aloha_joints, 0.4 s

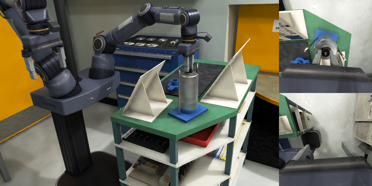R joints 11 -3 -5 90 -19 87 -16, 343 -402 1217, 0 0 -100, 0 -100 0, 110. L joints -1 58 34 46 -47 91 -163, 630 123 1087, 0 0 -100, -15 -99 0, 27. Torso joints 587. Base. Camera 1024 -864 1453, -52 75 -42, 84 54 -7
[-0.011, 1.011, 0.596, 0.806, -0.819, 1.582, -2.844, 0.24, 0.198, -0.055, -0.086, 1.574, -0.340, 1.523, -0.283, 1.00, 0.587, 0.000, 0.000, 0.000]

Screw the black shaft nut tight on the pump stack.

[-0.025, 1.008, 0.557, 0.803, -0.789, 1.571, -2.609, 0.38, 0.198, -0.054, -0.086, 1.574, -0.340, 1.523, -0.283, 1.00, 0.587, 0.000, 0.000, 0.000]
